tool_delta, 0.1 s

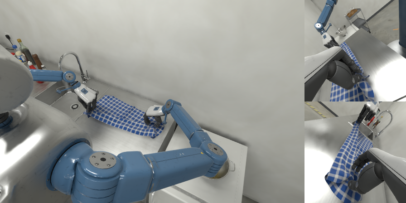R 36 1039 768, -1 100 2, -89 -2 45, 46, tips 22 33 177, 34 100 178, 9 100 178, -14 57 94, -31 55 84. L -432 970 836, 1 100 0, -90 1 44, 0, tips 23 -50 175, 34 -66 177, 8 -63 174, -14 -61 79, -31 -60 72. Camera 1149, 2 72 69, 100 -3 0

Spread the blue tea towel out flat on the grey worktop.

R504499477500500500501t500500500i500500500m500500500r500500500l500500499 L500500500t502474490i495513494m499509494r500500500l501501500
